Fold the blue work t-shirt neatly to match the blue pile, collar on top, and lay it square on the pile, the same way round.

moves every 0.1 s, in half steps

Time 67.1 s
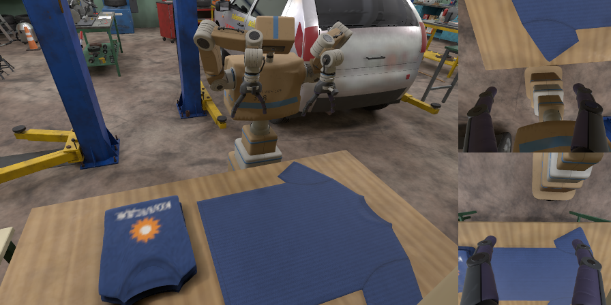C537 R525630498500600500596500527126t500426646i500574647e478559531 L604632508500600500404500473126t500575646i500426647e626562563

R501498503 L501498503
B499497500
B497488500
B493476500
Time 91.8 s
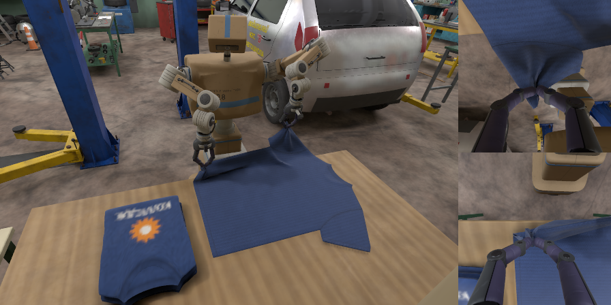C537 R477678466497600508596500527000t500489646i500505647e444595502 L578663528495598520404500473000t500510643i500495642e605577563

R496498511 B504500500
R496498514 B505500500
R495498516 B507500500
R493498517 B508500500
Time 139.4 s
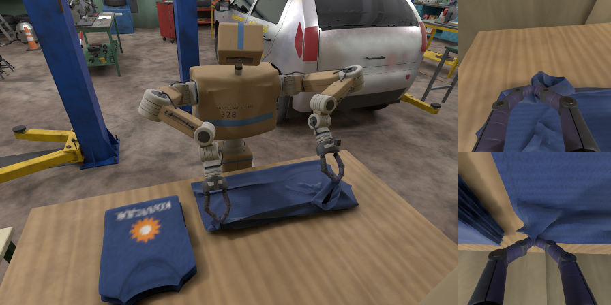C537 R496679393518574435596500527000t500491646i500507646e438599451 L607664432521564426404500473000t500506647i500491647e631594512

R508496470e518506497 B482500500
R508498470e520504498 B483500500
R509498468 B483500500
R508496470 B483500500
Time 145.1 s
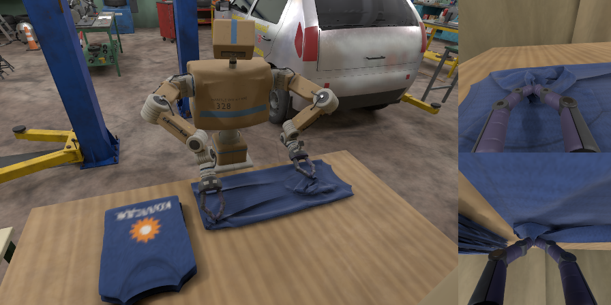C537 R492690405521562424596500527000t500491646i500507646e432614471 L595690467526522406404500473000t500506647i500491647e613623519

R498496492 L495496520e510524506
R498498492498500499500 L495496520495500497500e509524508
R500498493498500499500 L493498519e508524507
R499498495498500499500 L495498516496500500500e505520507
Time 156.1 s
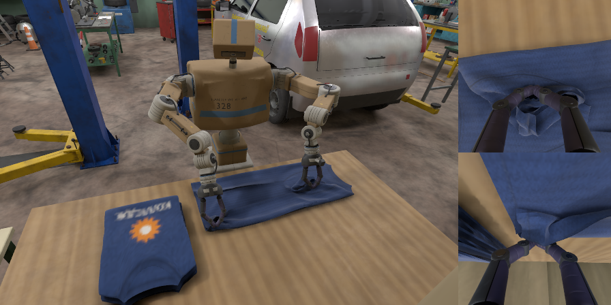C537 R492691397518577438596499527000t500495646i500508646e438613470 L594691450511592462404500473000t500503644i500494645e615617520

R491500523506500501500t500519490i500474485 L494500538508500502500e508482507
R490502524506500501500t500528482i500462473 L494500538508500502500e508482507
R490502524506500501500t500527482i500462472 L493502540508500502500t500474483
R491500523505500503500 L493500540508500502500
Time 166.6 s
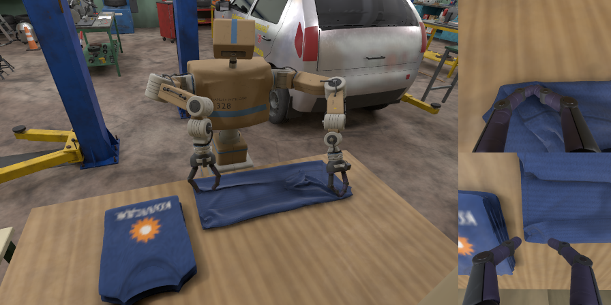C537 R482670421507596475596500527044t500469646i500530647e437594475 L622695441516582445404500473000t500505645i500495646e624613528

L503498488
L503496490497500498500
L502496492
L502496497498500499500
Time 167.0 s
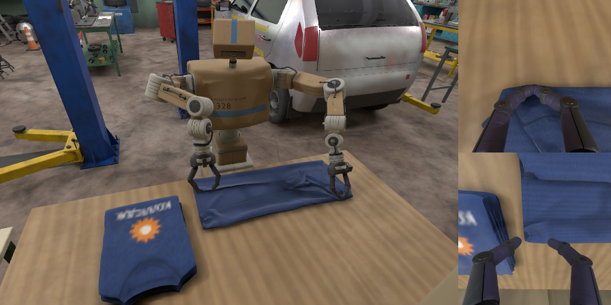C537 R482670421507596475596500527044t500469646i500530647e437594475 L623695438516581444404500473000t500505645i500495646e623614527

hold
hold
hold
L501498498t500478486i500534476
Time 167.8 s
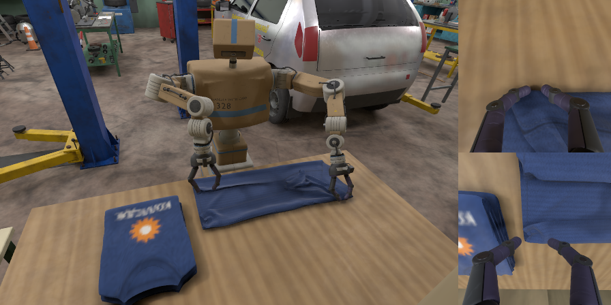C537 R482670422507596475596500527044t500469646i500530647e437594475 L624695436516581443404500473027t500524646i500480646e622614526

R506498510 L500496496
R506496513502500501500 L499494497498500499500t500504500
R507496516502498501500 L500488500
R513498526503496502500 L499474502500500500500
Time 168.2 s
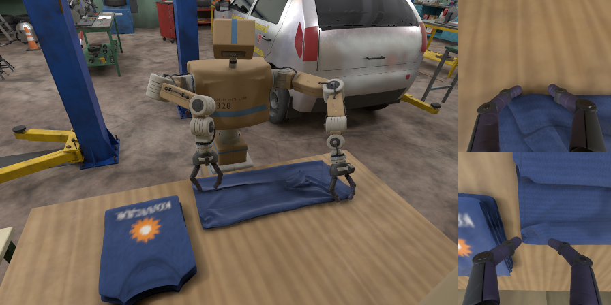C537 R484670424507597475596500528044t500469646i500530647e438593475 L625694435517580443404501473044t500531646i500471647e622614526

R517498538503496502500e514492504 L494458503502500501500
R523498551506494501500 L491442504
R527498560506494501500e517484507 L488436505503500502500
R531500565505494503500e523482509 L484440504
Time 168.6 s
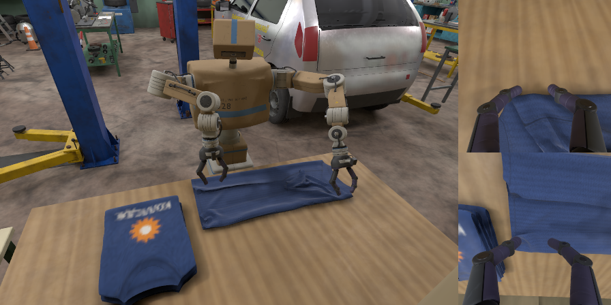C537 R490670434506598479595501531044t500469646i500530647e439591476 L623683435515581444404500473044t500531646i500470647e622608527

R533500563505494503500 L483456506504498500500
R535500562508494502500 L481472505504496500500
R535500560506494501500 L475482504505492503500
R532502556506494501500e529494506 L466488506505492503500
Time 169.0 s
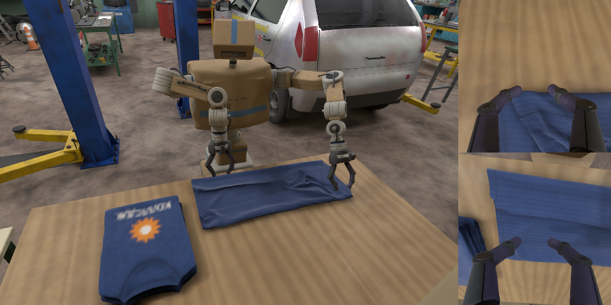C537 R497671446505598483594501535044t500469646i500530647e444589477 L619678436516583447405499470044t500531646i500470647e619604526

R533500559504492500500e531484511 L460488509506492501500e468486479
R533500559504492500500e532486512 L453490509506492501500
R536502558504494500500 L448490509506490501500
R537502556506494501500 L441492509505490503500
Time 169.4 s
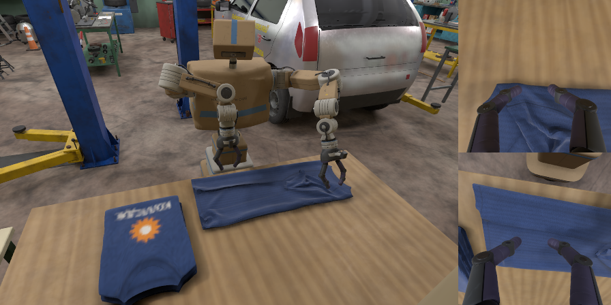C537 R504672458505599486592501540044t500469646i500530647e449586480 L609677438518585451407500464044t500531646i500470647e613602522

R538502555506494501500 L437492509503492502500
R536502554503494502500 L432494509504492500500
R534502552503494502500 L431494511506492501500
R533502550504494500500 L428494511506492501500
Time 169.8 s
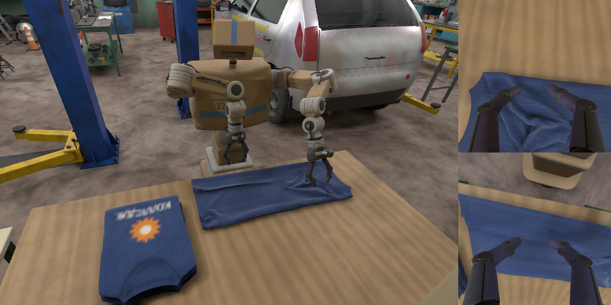C537 R512673469504599489590501544044t500469646i500530647e457586481 L596676439520587455409500458044t500531646i500470647e606600518

R533502547504494500500 L424494511505494503500
R532502544504494500500 L424494511503494502500
R532502544 L424496511503494502500
R531502542504496500500 L424496511504494500500
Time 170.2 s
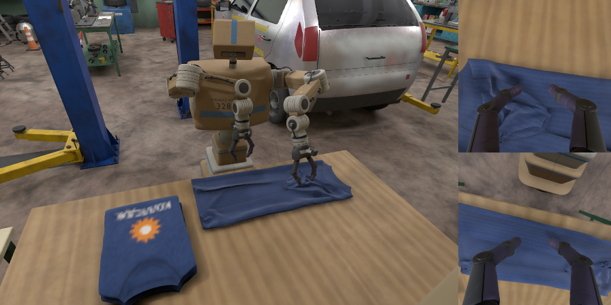C537 R519674477504600492588501547044t500469646i500530647e464587483 L580675441521589458411499455044t500531646i500470647e595600514

R529502538504496500500 L428496511506494501500
R528502535502496501500 L428496511503494502500e434494487
R524502530502496501500 L436496511503494502500e435490492
R523500528503496499500 L438496510e436490495
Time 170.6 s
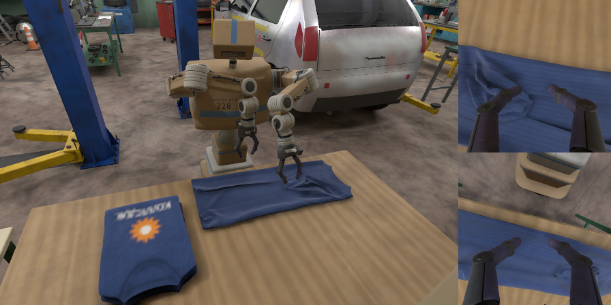C537 R525675484503600494587500549044t500469646i500530647e471588486 L566675443521590462413500451044t500531646i500470647e583598512

R522500527503496499500 L444496509502496501500e442496496
R519500523 L451498508502496501500e448500497
R516500521502498501500 L459496506502496501500
R509500512 L474498505
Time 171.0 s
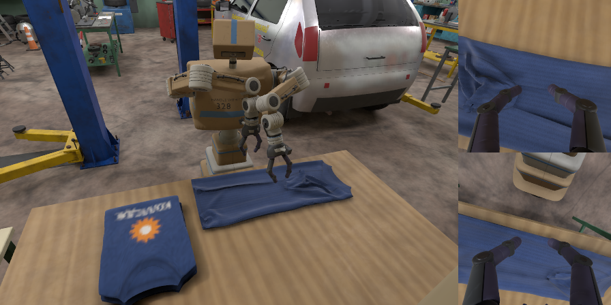C537 R529675488503600496586500551044t500469646i500530647e475589488 L557675444522591464414500449044t500531646i500470647e572597511

hold
R499498502
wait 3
L501496503
hold
L501496503
hold
hold
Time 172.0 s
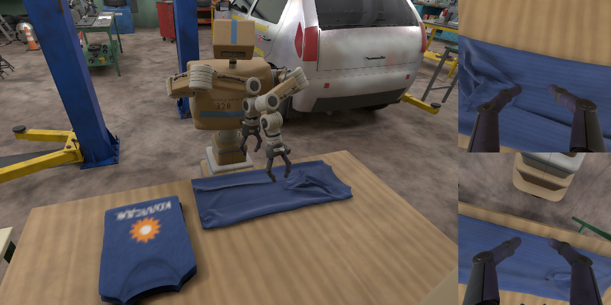C537 R529675488503600496586500551044t500469646i500530647e475589488 L557675444522591464414500449044t500531646i500470647e572597511

B502497497
B507488488
B515475475
B522463463
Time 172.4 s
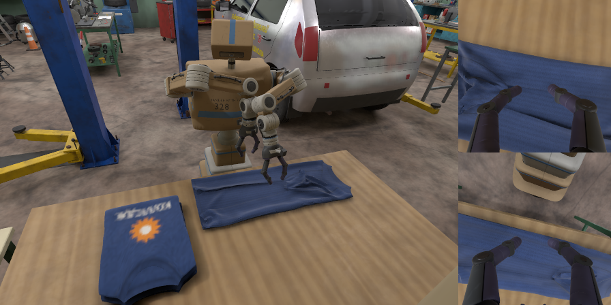C537 R523675484502600495588500548044t500469646i500530647e468589485 L549675439520591463412499452044t500531646i500470647e565597505

B527454454
B530448448
B531446446
B528452451
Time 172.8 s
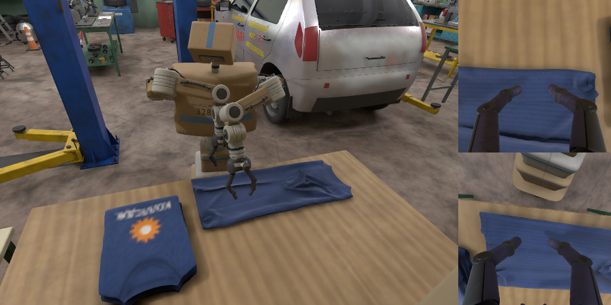C537 R493675465502600495594500535044t500469646i500530647e440589475 L512675417515591461407500464044t500531646i500470647e539597481

B524458458
B519468468
B511482482
hold
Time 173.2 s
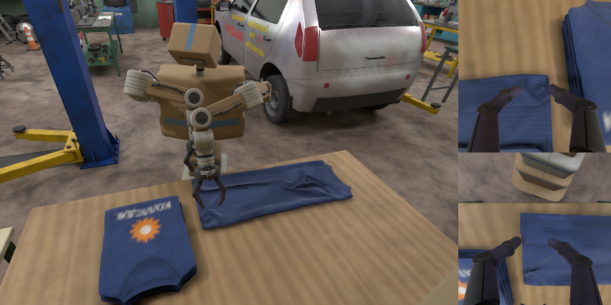C537 R472675456502600495596499526044t500469646i500530647e421589470 L487675406512591460404501473044t500531646i500470647e520597467

hold
hold
hold
hold
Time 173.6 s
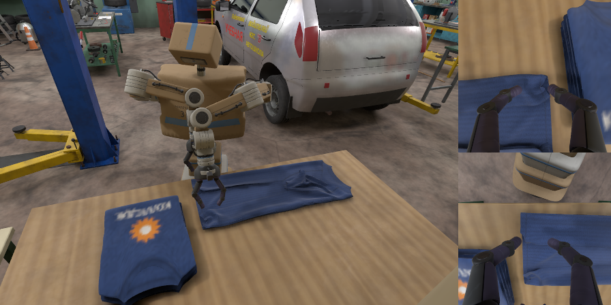C537 R472675456501600495597500526044t500469646i500530647e421589470 L487675406511591459404500473044t500531646i500470647e520597467

hold
hold
R501506503 L502506504
R501516503 L501516503
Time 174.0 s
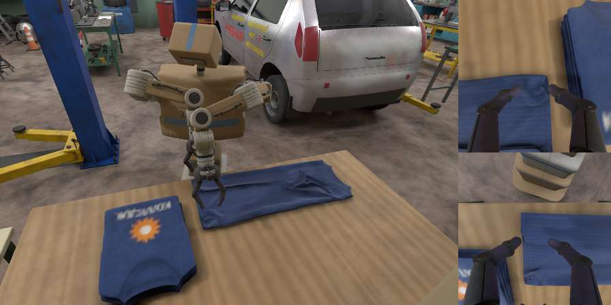C537 R472676456502600495596500526044t500469646i500530647e421589470 L488676406511591459404500473044t500531646i500470647e520597467

R502526501 L501526503
R502530501 L502528504
R502532501 L504532505
R501534503 L502534504
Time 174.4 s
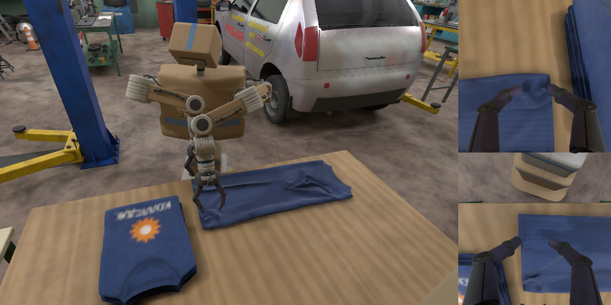C537 R473682456501600495596500526044t500469646i500530647e422593469 L488682406511591459404500473044t500531646i500470647e520601466

R502534501 L502534504
R501534503 L502534504
R501530503 L502530504
R501526503 L501526503
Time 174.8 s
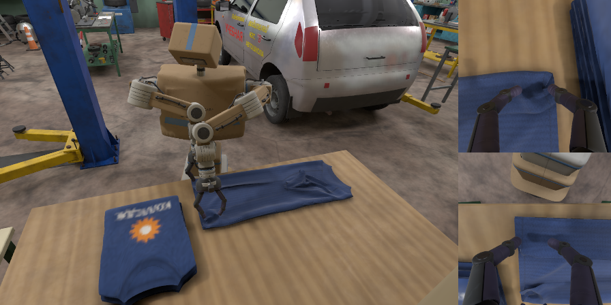C537 R473689456501600495596500526044t500469646i500530647e423598467 L488689406511591459404500473044t500531646i500470647e520605464

R499522502 L500522504
R499520502 L500520504
R499516502 L499516502
R501514503 L499514502
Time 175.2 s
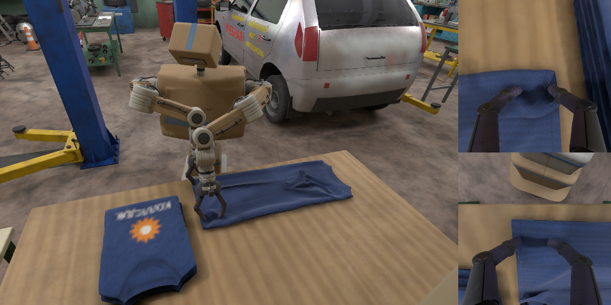C537 R473694456501600495596500526044t500469646i500530647e424601466 L488694407511591460404500473044t500531646i500470647e520609464

R499510502 L501508503
R499506502 L501506503
R499504502 L501504503
R499504502 L501504503
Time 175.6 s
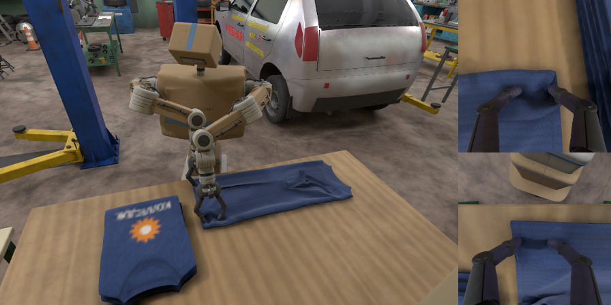C537 R473696456502600495596500526044t500469646i500530646e424602466 L488696407511591459404500473044t500531646i500470646e520610464

R499504502
hold
R499504502500498500500
Ri500501501
Rt500499501 Li500499501
Rt500504501i500496501 Lt500495500i500504500
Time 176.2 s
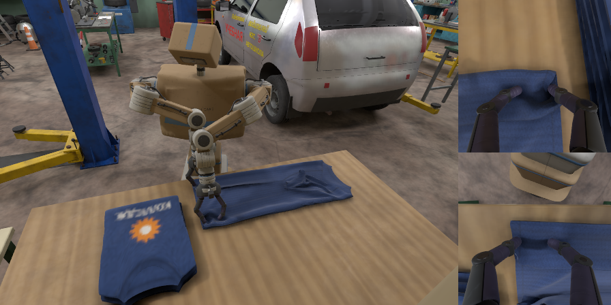C537 R473696456502600495596500527044t500469646i500530646e424602466 L488696407512591459404500473044t500531646i500470646e519610464

hold
Rt500505500i500495500
Rt500506500i500494500 Lt500496500i500504500
Rt500506500 Lt500496500i500504500
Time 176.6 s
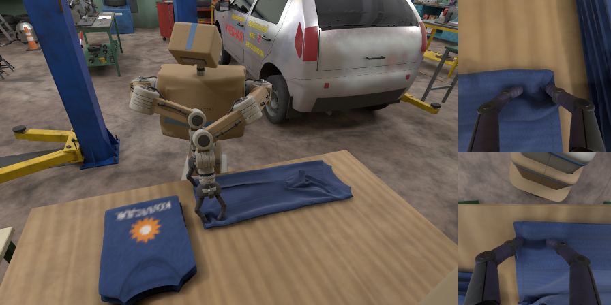C537 R473696456501600495596500527037t500473646i500527647e424602466 L488696407512591459404500473038t500526646i500472646e519610464

Rt500506500i500495500 Lt500496500i500504500
Rt500506500i500495500 Lt500496500i500499500
Rt500506500i500495500 Lt500496500
Rt500505500i500494500 Lt500496500
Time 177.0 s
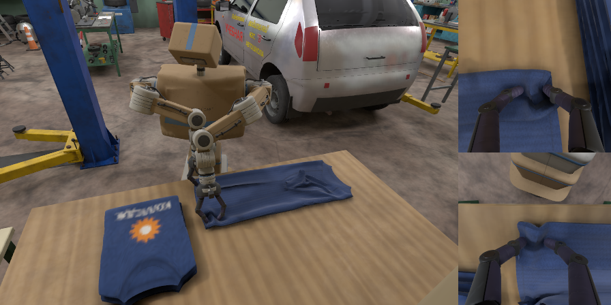C537 R473696456502600495596500527027t500479646i500523647e424602466 L488696406511591459404500473032t500522646i500473646e519610464

Rt500505500 Lt500496500
Rt500505500i500494500 Lt500496500
Rt500505500i500494500 Lt500496500i500499501
Rt500505500i500498499 Lt500496500
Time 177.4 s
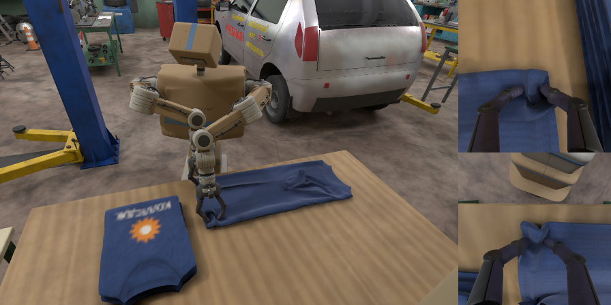C537 R473696456502600495596500527021t500484646i500521647e424602466 L488696406511591459404500473029t500518646i500472646e519610464

Rt500505500i500499499 Lt500496500
Rt500505500 Lt500496500
Rt500504498i500491497 Lt500496500
Rt500514493i500474490 Lt500496500
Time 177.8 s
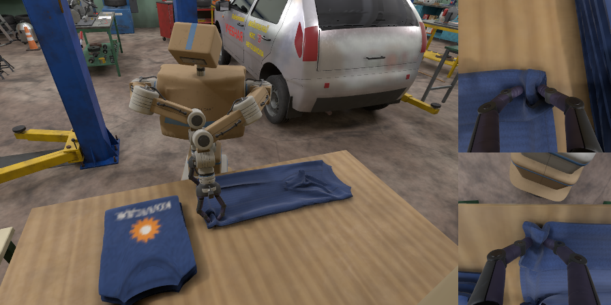C537 R473696456502600495596500527015t500489646i500521646e424602466 L488696406511591459404500473024t500513646i500472646e519610464

Rt500523486i500462480 Lt500496500
Rt500524485i500463478 Lt500496500
Ri500467480 Lt500495500
Rt500522487 Lt500499500i500501500
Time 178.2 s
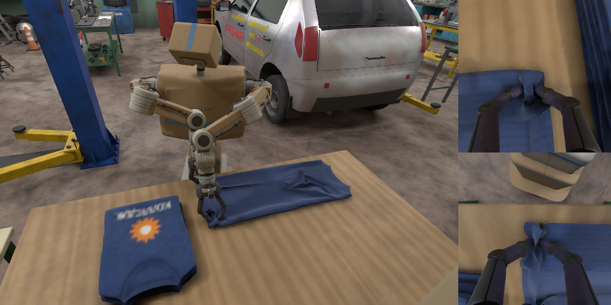C537 R473696456502600495596500527001t500494643i500511643e424603466 L488696406511591459404500473020t500508646i500472646e519610464

Lt500490495i500518495
Lt500480488i500533487
Lt500474483i500541479
Li500535482
hold
Lt500477486
hold
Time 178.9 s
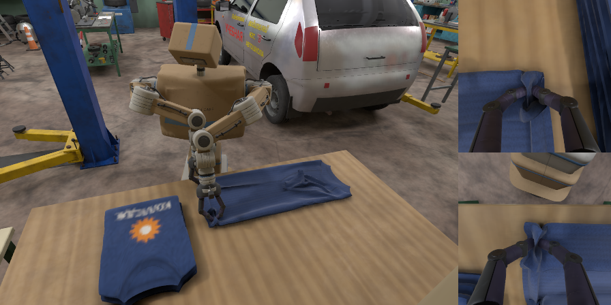C537 R473696456502600495596500527001t500494643i500511643e424603466 L488696407511591459404500473003t500502643i500482644e520610464

hold
Lt500477485i500535481
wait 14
R499494502 L501492503498500503500
R499488502 L501486503499500506500
R498480503 L501480503497500510500
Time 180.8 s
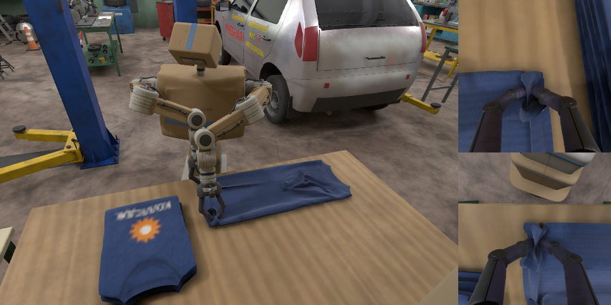C537 R473695456502600495596500527001t500494643i500511643e424602466 L488695407510591459404498473003t500502643i500482644e521609463

R496476502i500467480 L499474502496500511500
R495472501 L497470501497500512500
R493468500 L496468500496500514500
R491466499 L493466500495500516500
